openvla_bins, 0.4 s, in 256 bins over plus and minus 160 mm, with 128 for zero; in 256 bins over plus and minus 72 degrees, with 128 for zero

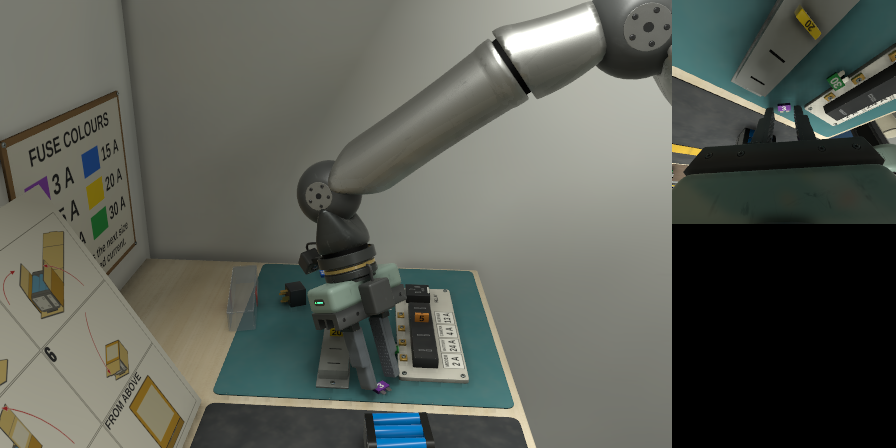R 51 178 742, 26 96 6, 75 -24 62, 28. Camera 464, 1 -93 -37

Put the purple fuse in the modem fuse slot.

128 131 130 104 136 108 64
